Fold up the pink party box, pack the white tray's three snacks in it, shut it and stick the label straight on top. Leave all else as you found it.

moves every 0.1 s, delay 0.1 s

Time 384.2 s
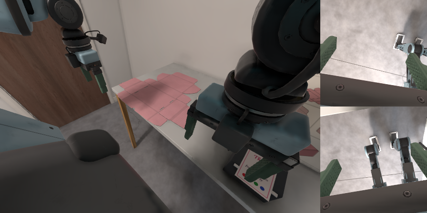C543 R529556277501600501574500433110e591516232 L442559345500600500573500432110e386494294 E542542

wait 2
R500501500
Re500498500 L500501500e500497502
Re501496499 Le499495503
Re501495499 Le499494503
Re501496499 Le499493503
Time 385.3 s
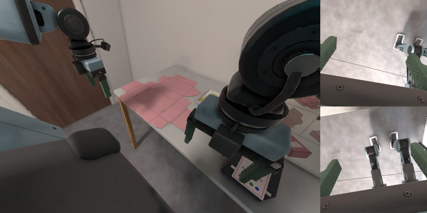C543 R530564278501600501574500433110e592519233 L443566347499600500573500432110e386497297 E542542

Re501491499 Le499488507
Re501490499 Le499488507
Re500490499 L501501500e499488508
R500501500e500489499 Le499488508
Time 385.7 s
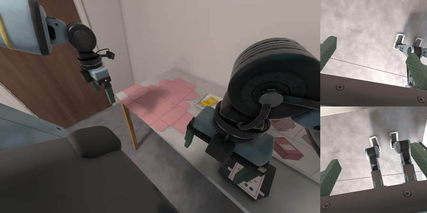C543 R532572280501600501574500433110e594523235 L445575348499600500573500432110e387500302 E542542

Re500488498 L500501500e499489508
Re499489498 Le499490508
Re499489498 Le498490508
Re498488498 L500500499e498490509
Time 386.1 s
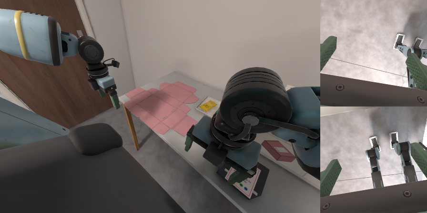C543 R534581282501600501574500433110e596528236 L447584350499600500573500432110e388504307 E542542

Re498486497 Le498491509
Re497487497 Le498492509
Re497487497 Le498494509
R499500500e496486496 Le497496509
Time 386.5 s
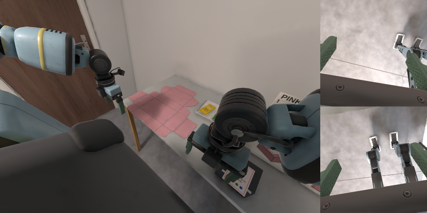C543 R537593286501600501574500433110e597533238 L450596354499600500574500432110e390512315 E542542

Re495485495 Le496499508
Re494484495 Le495502507
Re494486494 L500500499e494506506
R500500499e493487494 Le494508504
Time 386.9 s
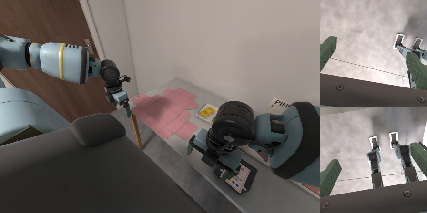C543 R540603290501600501574500433110e599537241 L453606358499600500573500432110e393521322 E542542

R500499500e494488494 L501499500e494509502
R500500500e495492496 Le495511501
R500499500e496493496 Le496510500
R500498500e497494497 L500498500e496508499
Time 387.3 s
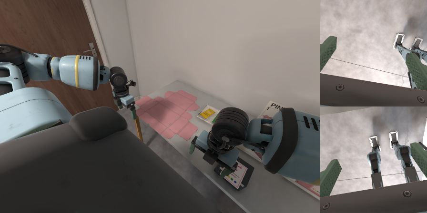C543 R545611295501600501574500433110e601541243 L458614362499600500574500432110e394534328 E542542

Re498495498 Le497506499
hold
hold
hold
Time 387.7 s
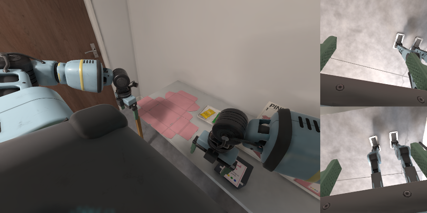C543 R546614296500600500574500433110e601541244 L459616364499600500574500432110e395539329 E542542

hold
B500503500
B500506500
B500509500
B501512499
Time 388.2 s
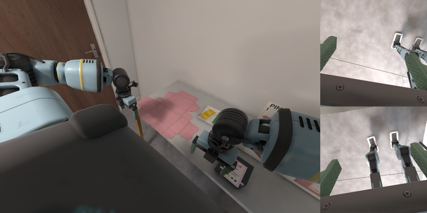C543 R546613296500600501574500433110e601541245 L459616364499600500574501432110e394539329 E542542

B501515499
B501517499
L500500501 B501520499
B501523499
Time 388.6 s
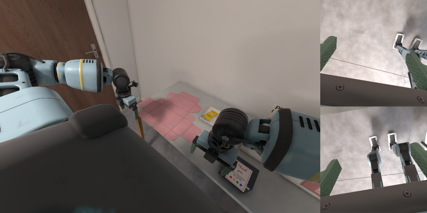C543 R546613296500600501574500433110e600541245 L459616364499600500574501432110e394539330 E542542

B501525499
B501527499
B501530499
B501532499
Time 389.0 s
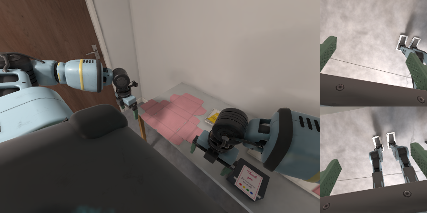C543 R546613296501600501574500433110e601541244 L459616364499600500574501432110e395539329 E542542

B501533499
B502534499
B502536499
B502538498
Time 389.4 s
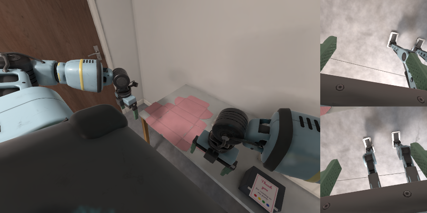C543 R546613296501600501574500433110e601541244 L459616364499600500574500432110e395539329 E542542

B501539498
B501539498
B502539499
B502540499
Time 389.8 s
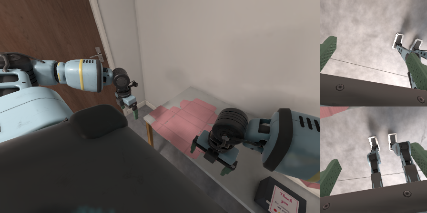C543 R546613296501600501574500433110e600541246 L459616364499600500574500432110e394539331 E542542

B502540498
B502540498
B502539499
B501539499
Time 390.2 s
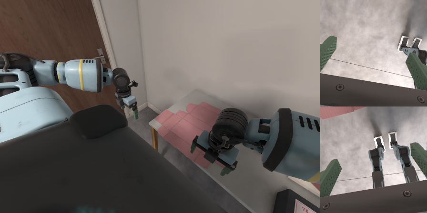C543 R546613296501600501574500433110e601541244 L459616364499600500574500432110e395539329 E542542

B501538498
B502537498
B502535499
B501534499
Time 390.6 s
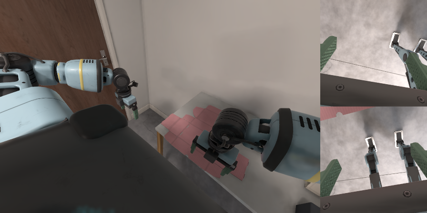C543 R546613296501600501574500433110e601541244 L459616364499600500574500432110e395539329 E542542

B501532499
B501530498
B501528499
B501526499
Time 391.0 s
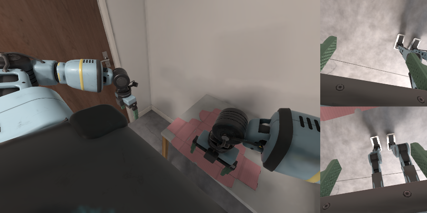C543 R546613296501600501574500433110e600541245 L460616364499600500574500432110e394539330 E542542

B501524499
B501521499
B501519499
B501516499
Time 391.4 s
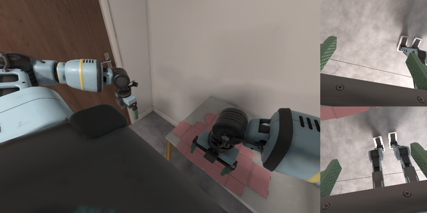C543 R546613296501600501574500433110e601541244 L459616364499600500574500432110e395539329 E542542

B501513500
B501510500
B500507500
hold
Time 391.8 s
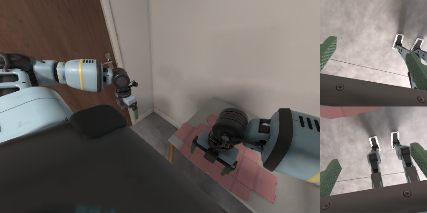C543 R546613296501600501574500433110e601541244 L459616364499600500574500432110e395539329 E542542

hold
hold
hold
hold
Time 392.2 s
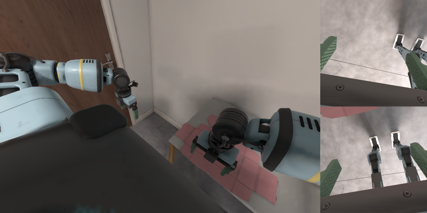C543 R546613296501600501574500433110e601541244 L459616364499600500574500432110e395539329 E542542

hold
hold
hold
E495500
E477502
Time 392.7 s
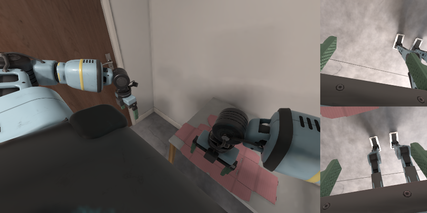C543 R546613296501600501574500433110e601541244 L459616364499600500574500432110e395539329 E542542

E446506
E412510
E383513
E365514
